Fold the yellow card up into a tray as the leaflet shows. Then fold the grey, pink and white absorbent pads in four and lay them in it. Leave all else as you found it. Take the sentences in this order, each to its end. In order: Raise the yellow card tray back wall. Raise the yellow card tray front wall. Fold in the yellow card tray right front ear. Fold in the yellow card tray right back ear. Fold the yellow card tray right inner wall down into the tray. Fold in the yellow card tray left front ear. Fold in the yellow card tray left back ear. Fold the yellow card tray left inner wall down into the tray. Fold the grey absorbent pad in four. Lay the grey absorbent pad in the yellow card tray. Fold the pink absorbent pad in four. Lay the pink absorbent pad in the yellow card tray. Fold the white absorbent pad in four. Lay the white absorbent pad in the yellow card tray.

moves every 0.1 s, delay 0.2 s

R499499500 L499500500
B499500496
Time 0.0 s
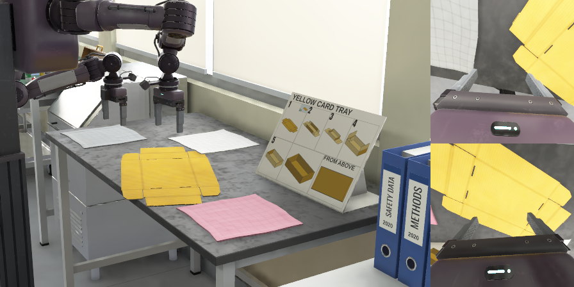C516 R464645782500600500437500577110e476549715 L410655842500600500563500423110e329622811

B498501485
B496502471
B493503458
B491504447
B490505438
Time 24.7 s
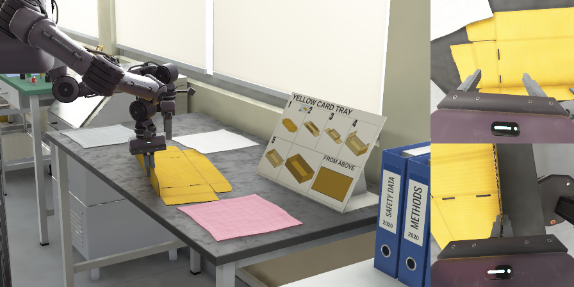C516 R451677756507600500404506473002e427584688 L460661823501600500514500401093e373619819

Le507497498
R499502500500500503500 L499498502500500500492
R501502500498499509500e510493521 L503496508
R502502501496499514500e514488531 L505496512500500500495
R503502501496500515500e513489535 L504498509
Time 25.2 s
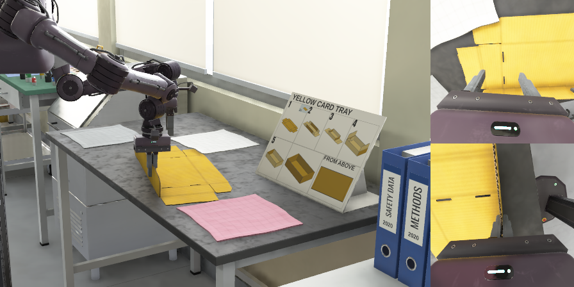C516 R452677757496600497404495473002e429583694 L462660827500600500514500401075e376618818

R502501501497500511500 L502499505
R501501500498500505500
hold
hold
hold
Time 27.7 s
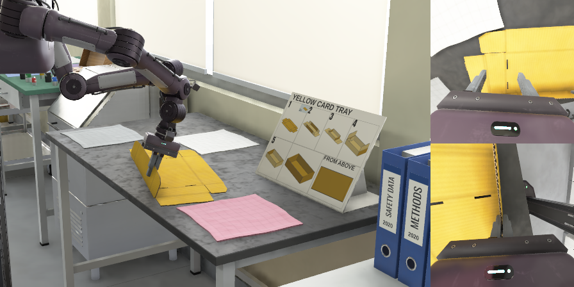C516 R449677756469594488409466474002e438569716 L463659830500600500514500401070e378617820

R489501497504500488500e496502472
R489501497504499488500
R488501496504499489500
R488501496504500489500
R489501497504500490500
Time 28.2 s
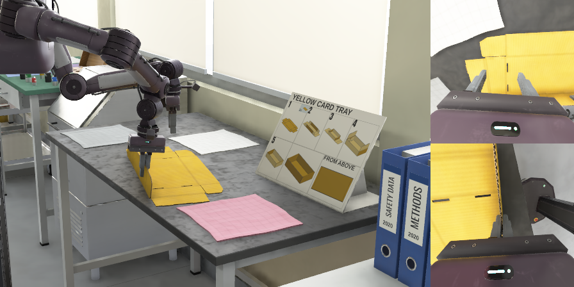C516 R445677754491599495404490473002e437567699 L463659830500600500514500401070e378618819

R490501498504500492500
R492501499503500493500
R495500500503500495500
R497500500
hold
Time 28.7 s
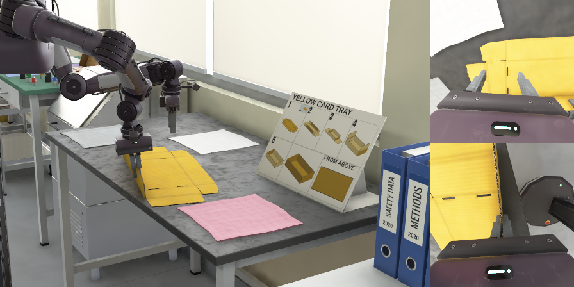C516 R440677753509600500404509473002e434567690 L463659830500600500514500401070e378617819

hold
L499499500
L502498498500501499500
L507496495500502497500
L513494491500504495500
L519491486500505493500
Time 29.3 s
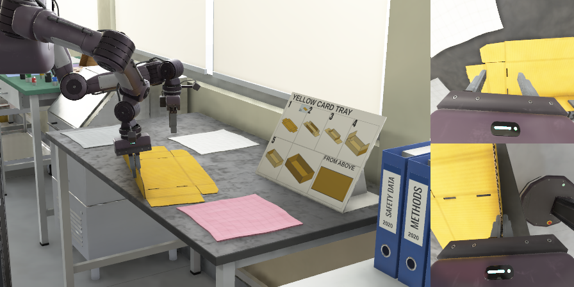C516 R440677753510599501404510473002e434568689 L465658830502600500513500401070e378617819

L525488481501507492500
L529485476501509490500
L531483471500510488500
L532482467500511487500
L533481463500513487500e521488511
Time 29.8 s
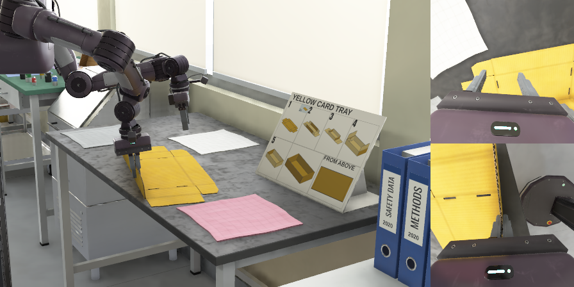C516 R440677753510599501404510473002e434568689 L478652819517599500499500400070e383615822

L531482459499515487500e522485512
L528483457499517487500e521485513
L523486456500518488500e521484514
L518490457500518489500e522483515
L512495460500518491500e521481515
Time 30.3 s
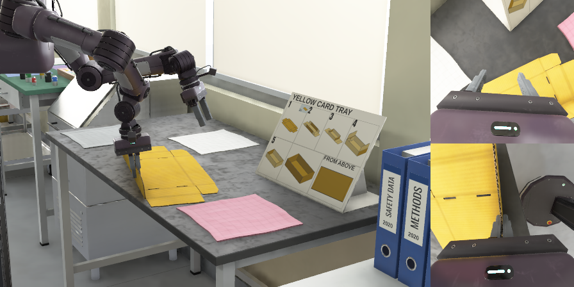C516 R440677753510599501404510473002e434567689 L496643797539592492472504404070e393609828

L507501466500519493500e520479515
L503506474501519495500e520477515
L499512484501517498500e520475515
L496515492501516500500e519473515
L492508494498517502500e518472514
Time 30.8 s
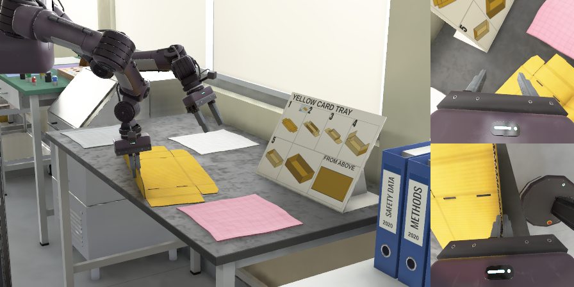C516 R440677753510599501404510473002e434567689 L502644778546586479442512420070e404599836

L487495489494519503500e516472513
L482485485493521503500e516470511
L478484488495521504500e516467510
L474487496498520506500e514466510
L471490505499519508500e511467509
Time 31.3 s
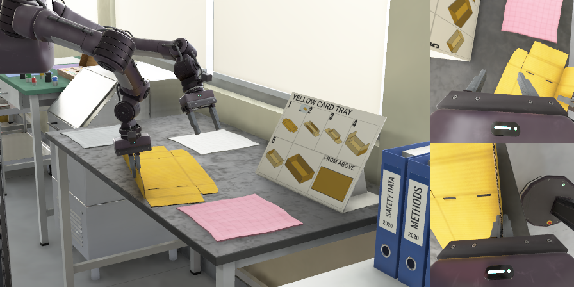C516 R440677753510599501404510473002e434567689 L496644772532586459417505445070e412584845

L470491514499516510500e509468509
L469491521500513512500e507468509
L469491526501510514500e506470506
L471490528501508514500e504472505
L473489529501505514500e502473505
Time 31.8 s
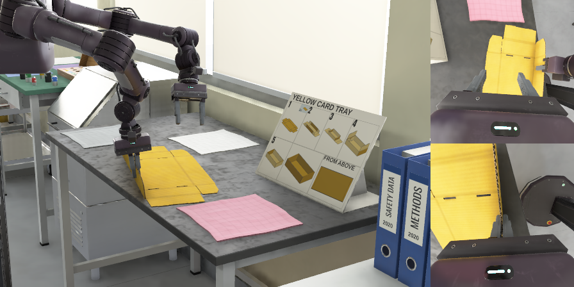C516 R440677753510599501404510473002e434567689 L480639779502588453405487472070e417566852

L475488529501503513500e502475505
L478487529501502512500e501477504
L480486526500500512500e501479503
L482486523500499511500e500483502
L484488520501499509500e501486501
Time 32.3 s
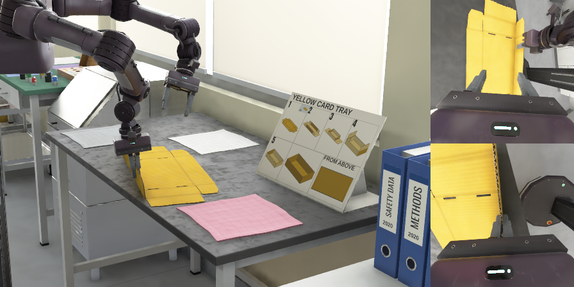C516 R440677753510599501404510473002e434567689 L467633795477586454409465478070e417552858

L487490516501499508500e501488498
L490491513500498506500e500491499
L493493509500499504500e502494499
L495495505500500503500
hold
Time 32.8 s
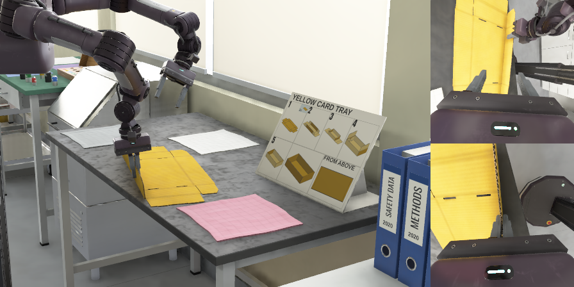C516 R440676753510599501404510473002e434568689 L461627805467582454416452475070e415544861

hold
hold
L498500500
hold
hold
hold
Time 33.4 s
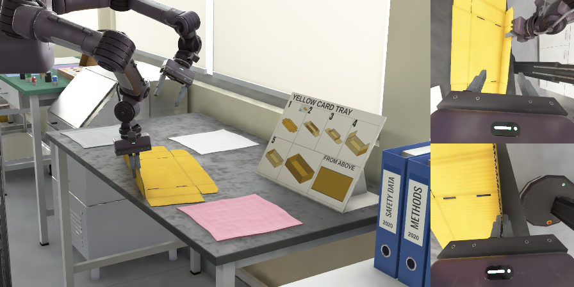C516 R440677753510599501404510473002e434567689 L460627805465581454417450475070e416543860

L497499499
hold
hold
R498501499501500497500
R497501499503500493500
R496501499504500491500
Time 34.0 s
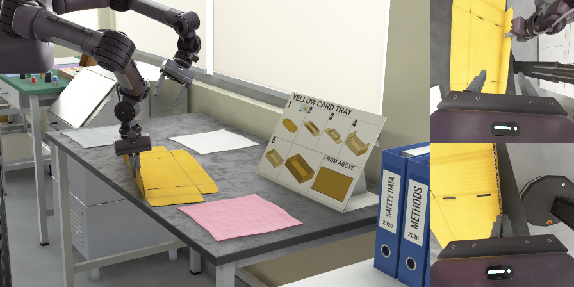C516 R440677753511599501404511473002e434567689 L460627805465581454417450475070e415543861

R496502499504500490500
R496502499504500489500
R495502499505500489500
R495502499505500488500
R495502499505500488500
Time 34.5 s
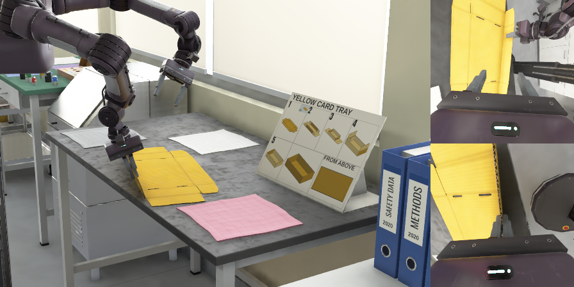C516 R439677753532595507409532474002e432569685 L460626805465581454417450475070e415543861

R496502499505500489500e495503493
R496502499505500489500e497503497
R496502499505500489500e504500508
R497502500505500490500e508501518
R498502501504500491500e500512510
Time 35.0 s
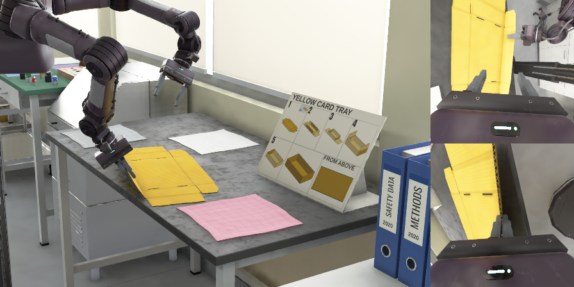C516 R437678752554583514420555477002e429571682 L460626805465581454417450475070e416543861

R498502502504500492500e487527496
R497502499504500491500e479537492
R497502497504500490500e477539497 L497499499
R497502496505500488500e478537503
R497502498505500488500e479533508
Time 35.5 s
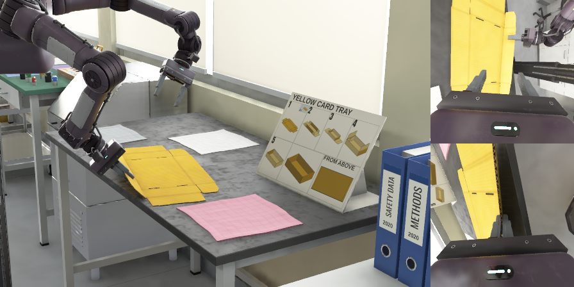C516 R436679752568571519432571480002e427581686 L460627805465581454417450475070e416543861

R497502500504501489500e479529506
R497502501504501490500e472527495
R496501501504500491500e465524483
R497501499503500493500e469517482
R498500498502500495500e478510488
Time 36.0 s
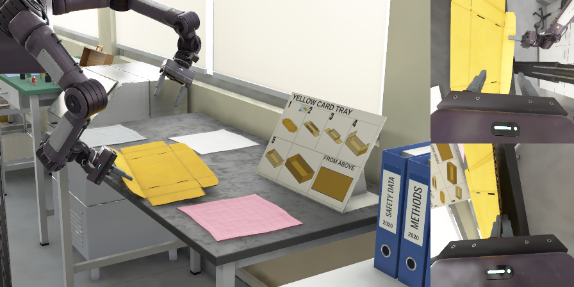C516 R435680752582553523449585486002e414599688 L460627805464581454417450475070e416543861

R499500499
hold
hold
hold
L503503502502496500494
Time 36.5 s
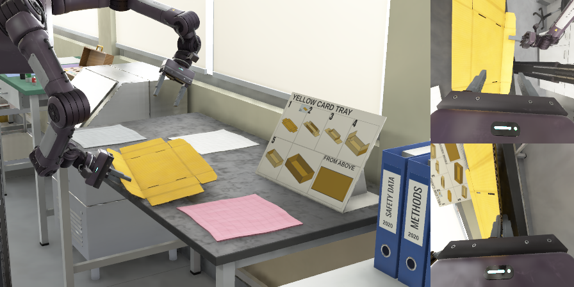C516 R435680751585548524454588487002e404605683 L460626805465581454417450475070e416543860

L509507503504491500487
L512510504505489500500
L513511504505489500479
L514512505506487500500
L515513506507486500479
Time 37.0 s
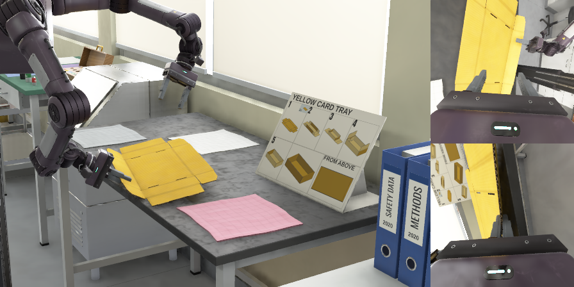C516 R435680751585548524454588487002e404605683 L464630807470584455422451461069e416545860

L515514506507486500500
L516515505507485500492
L516515505507484500500
L515515505508484500493
L514514505508485500500
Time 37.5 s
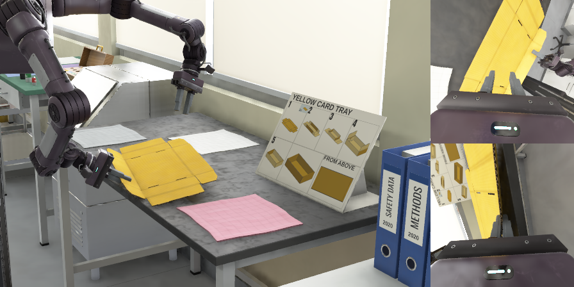C516 R435680751585548524454588487002e404605683 L474638810481589459437457436033e417550858

L513515504507485501494
L511514504507485500500
L509514503507487500496
L508513503506487500500
L507512501506486500496
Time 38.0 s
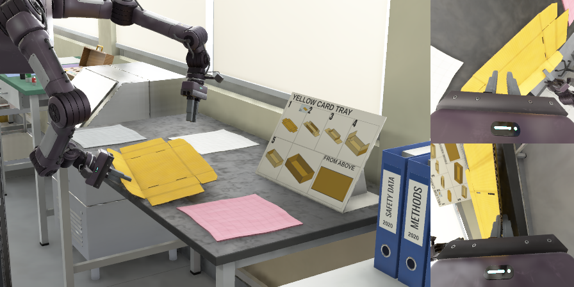C516 R435680751585548524454588487002e404605683 L482647812491594468459467415016e419555853

L507512502507486500500
L506512501507486500500
L506512501507486501500
L506511502507486501496
L505512502507486500500
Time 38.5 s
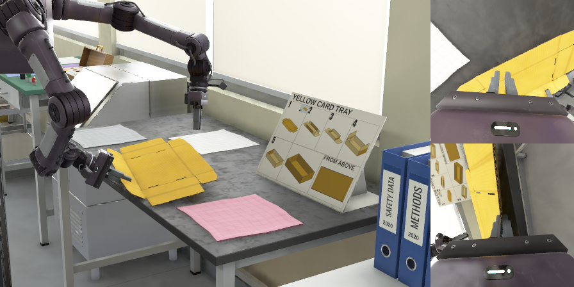C516 R435680751585548524454588487002e404605683 L486654813497598479484478404012e420560847

L504512501507486500500
L504511501506487500500
L503512501506488500495
L502513502505490500500e500511466
L500512501504491500500e498512466
